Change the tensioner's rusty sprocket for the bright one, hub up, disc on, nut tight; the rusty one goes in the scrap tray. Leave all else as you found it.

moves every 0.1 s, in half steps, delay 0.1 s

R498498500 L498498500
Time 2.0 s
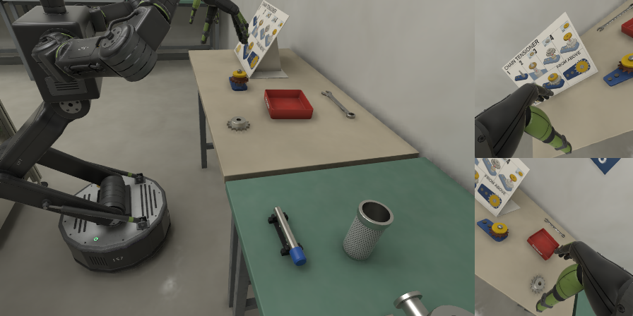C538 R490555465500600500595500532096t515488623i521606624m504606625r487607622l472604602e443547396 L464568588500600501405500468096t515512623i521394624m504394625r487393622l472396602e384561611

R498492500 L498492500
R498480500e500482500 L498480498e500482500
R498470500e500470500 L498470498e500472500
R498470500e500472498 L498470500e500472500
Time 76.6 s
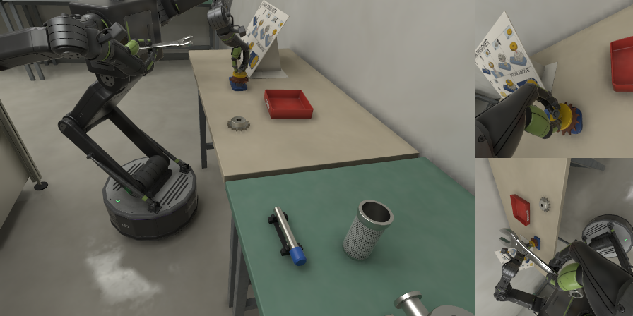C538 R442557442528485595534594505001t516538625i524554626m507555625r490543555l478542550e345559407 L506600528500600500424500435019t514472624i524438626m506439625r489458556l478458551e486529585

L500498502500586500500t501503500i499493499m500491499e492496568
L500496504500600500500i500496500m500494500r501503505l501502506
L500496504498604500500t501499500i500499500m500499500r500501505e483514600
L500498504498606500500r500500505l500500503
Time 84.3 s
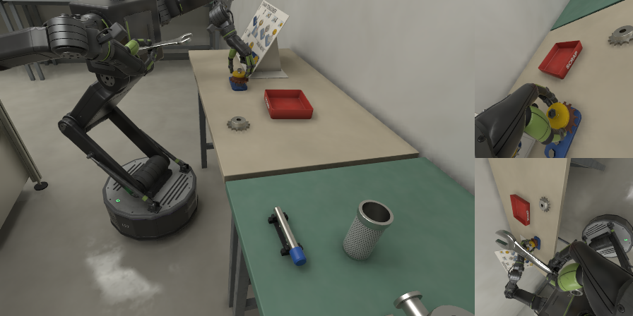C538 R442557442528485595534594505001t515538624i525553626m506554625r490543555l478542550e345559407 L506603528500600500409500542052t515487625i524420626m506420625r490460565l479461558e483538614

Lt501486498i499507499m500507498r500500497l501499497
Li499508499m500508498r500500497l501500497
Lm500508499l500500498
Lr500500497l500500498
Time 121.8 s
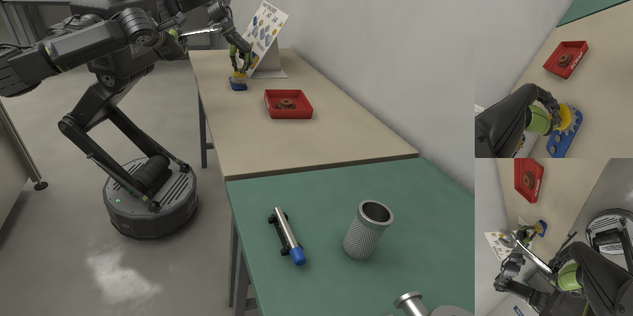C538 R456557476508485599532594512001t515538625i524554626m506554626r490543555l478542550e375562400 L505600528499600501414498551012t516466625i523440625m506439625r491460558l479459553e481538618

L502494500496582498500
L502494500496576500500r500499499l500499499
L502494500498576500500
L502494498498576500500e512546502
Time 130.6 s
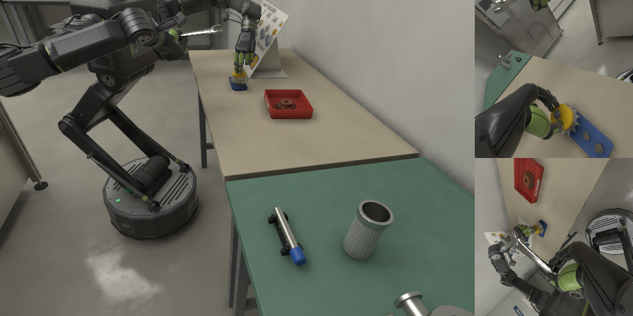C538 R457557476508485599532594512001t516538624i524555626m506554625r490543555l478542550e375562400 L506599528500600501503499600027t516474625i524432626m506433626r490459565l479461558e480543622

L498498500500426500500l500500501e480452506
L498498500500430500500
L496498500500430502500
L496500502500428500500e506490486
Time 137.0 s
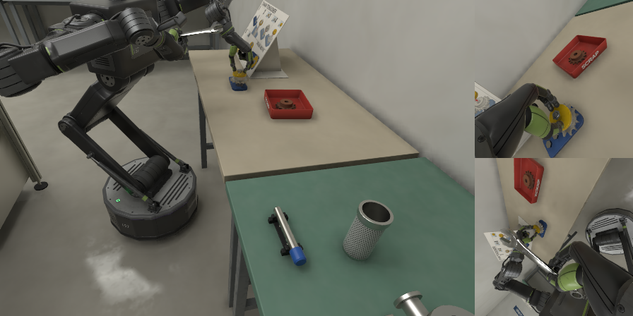C538 R457557476508485599532594512001t515538624i524555626m506554625r490543555l478542550e375562400 L506600528500600499400500492028t515474625i524432625m506432625r490460566l478461559e487535599

L496498502502412500500t500494500i500506500m500505500
L496500502502446502500t500494500i500506500m500505500e504494448
L498498502502478502500t500499500i500506500m501500500
Lt500497499i499501499m500501499e496488488
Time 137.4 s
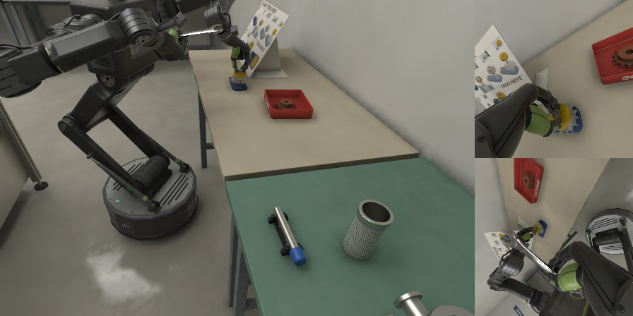C538 R457557475508485599532594512001t515538624i524555626m506554625r490543555l478542550e375562400 L506600528500600499418500443016t515469625i524439626m506438626r490460566l478461559e488534588

L498500504500498500500t501492497i499502498m500503498r500500499l501500499
Lt501488496i499504498m500505498r500500497l501500497
L498498502t501490497
L500498502500512500500i499505499r500500497
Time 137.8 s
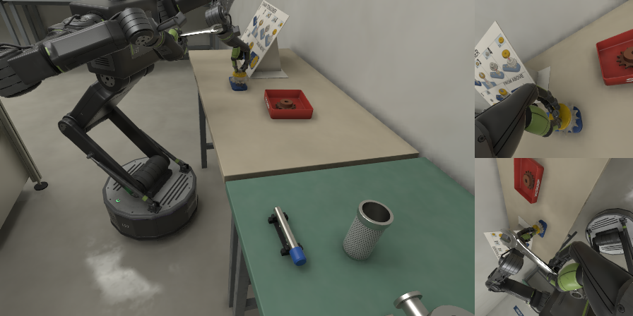C538 R456557475508485599532594512001t515538624i524555626m506554625r490543555l478542550e375562400 L506600528500600500419500442014t515467624i524439625m506438625r490460564l479460557e488533587

L500498502500550500500r500500497l500500498
L500496502500586500500l500500498
L500496504498602500500t502490497r500500497l500499498e483508596
L500498502498604498500t502489497m500504499r500499497l501499498
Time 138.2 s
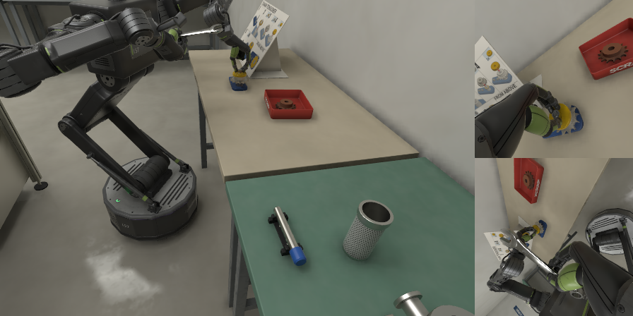C538 R456557476508485599532594512001t515538624i524555626m506554625r490543555l478542550e375562400 L505600528499600500402499482014t515467624i524439625m506439625r490460561l479460555e486534601

L500498502498604498500t501487496i499506498l500499498
L500496502498600500500m500504498r500499498l500499498e472528590
L500496500498596500500r500499498l500499498
L500496500498588498500e478516550
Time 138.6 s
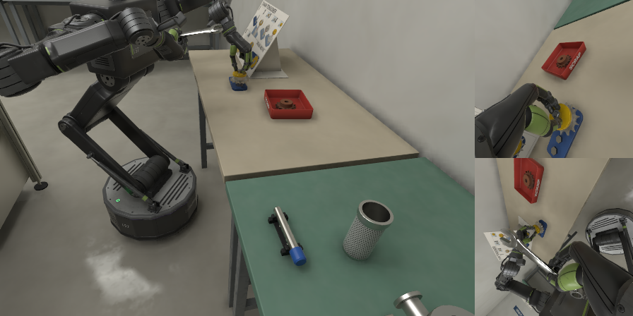C538 R457557476508485599532594512001t515538624i524555626m506554625r490543555l478542550e375562400 L505600528499600501416499554013t516468624i524439625m506439625r490459558l478459552e481540619

L500496500498582500500r500499499
L500496500498580500500
L500496500498578500500e502524508
L500494498498574500500t501486496r499499499
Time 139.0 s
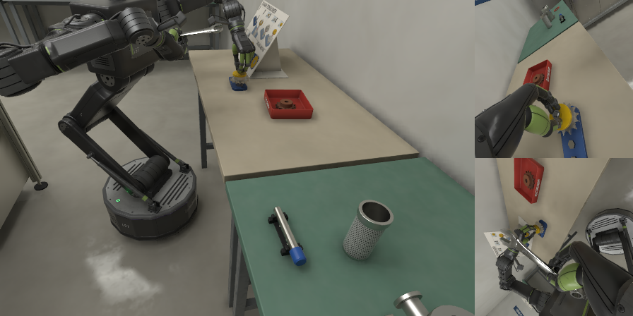C538 R457557476508485599532594512001t515538624i524555626m506554625r490543555l478542550e375562400 L506600528500600501462499592013t516468624i524439625m506440624r490458557l479458551e479544624

L500494498498574500500e516522482
L498496498498580500500
L498496498500590500500
L498496498500600500500e536526436
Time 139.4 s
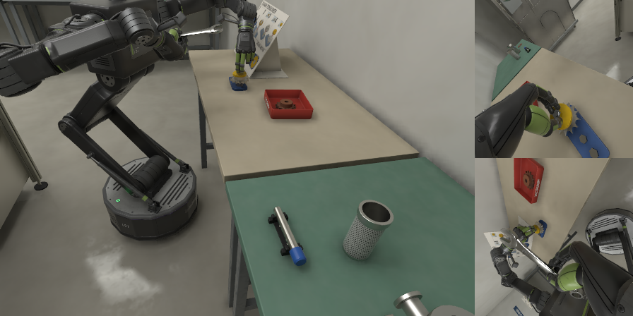C538 R457557476508485599532594512001t515538624i524555626m506554625r490543555l478542550e375562400 L506600528501600500517499598013t517467624i524439625m506440624r490458556l478458551e484550618

L496496498500604502500t499487496i499507498m499502500r500499500
L496496498500606502500e534514410
L496496498500606502500
L494496498500604500500e523502402
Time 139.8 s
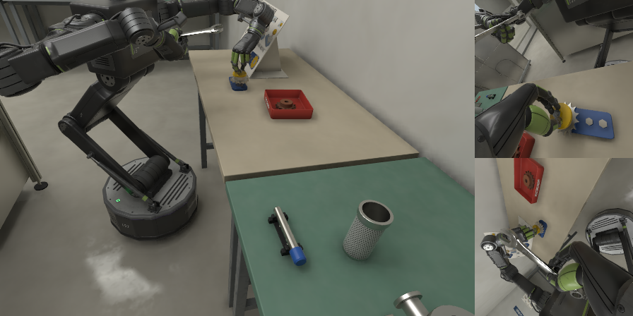C538 R457557476508485599532594512001t515538624i524555626m506554625r490543555l478542550e375562400 L506600528501600500581499559012t516466624i525438626m506440625r490457556l478458551e491553601

L494498500500604500500
L494496500502588500500t499493498i499505498
L494496500502548500500t500499500i500501500m500501500
L494496500502508500500t500502500i500498500m500498500e500494488
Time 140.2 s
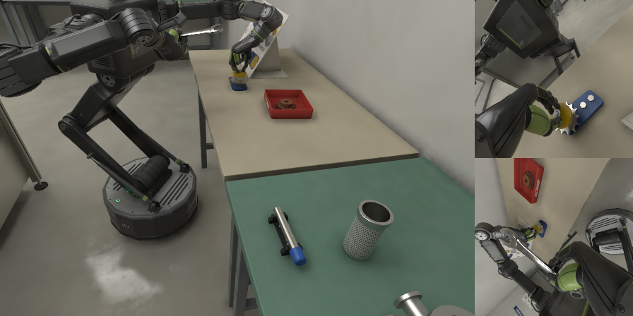C538 R457557475508485599532594512001t515538624i524555626m506554625r490543555l478542550e374562400 L506600528501600499600499498013t516466624i525438625m505440625r490457556l478458551e493553587

L496496502502482502500t500504500i500496500m500495500e498492508
L496498504502458502500t500506500i500493500m500493500r500501501l500501501
L498500504502426500500t500506500i499496500r500500503l500500503
L500498504502402500500t500504500m501497500r500502506l500501503e486500586
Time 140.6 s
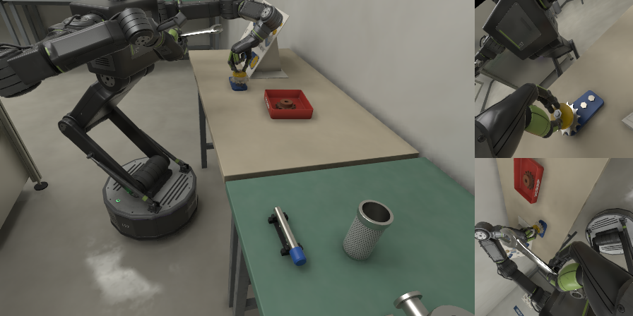C538 R456557475508485599532594512001t515538624i524555626m506554625r490543555l478542550e374562400 L506600528500600500598500518024t516472625i525432626m505435625r490458557l478459552e492553593

L500496504500390502500r500501503l501503504
L498496504500390502500r500503504l501502504e469490598
L498496502500390500500r500502503l501501504
Rt500512496i497488496 L498498502500392500500t499500500r500501503e462474578
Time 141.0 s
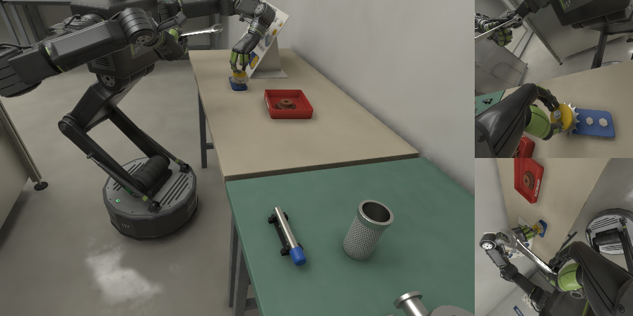C538 R457556476508485599532594512001t515538624i524555626m506554625r490543555l478542550e374561400 L506600528500600501556499583027t516474624i524432626m506433625r490460562l479461557e486551613

L496498502498402500500r500500502l500500502e462462562
L496498502498412500500
L498498500498418500500r500499501
L498498500500424500500r500499501e480452510
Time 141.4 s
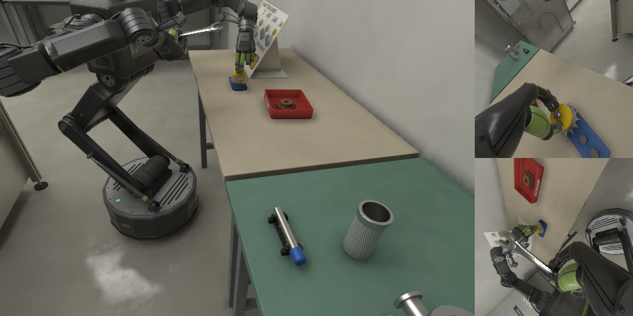C538 R456556476508485599532594512001t515538624i524554626m506554625r490543555l478542550e375562400 L506600528500600501488499599027t515475624i524432626m506433625r490461565l479461559e480543623

L498498500500428500500
L496498502500426500500
L498498502500426500500e508494482
L500498502500424500500e522520474
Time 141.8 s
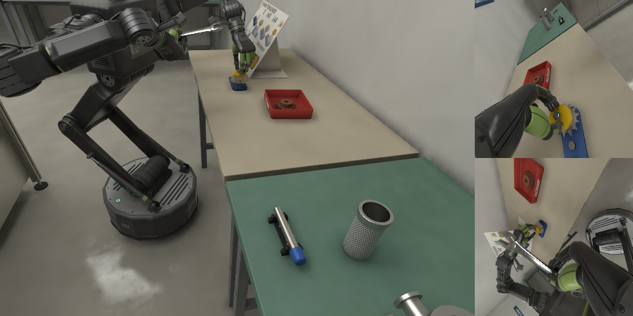C538 R457557476508485599532594512001t515538624i524554626m506554625r490543555l478542550e375562400 L505600528500600500439500579027t515475624i524432626m506433625r490460566l479461559e479536621

L500500502500414500500
L500500500500402500500
L498498500500394500500
L498498500502390502500t500498500i500502500
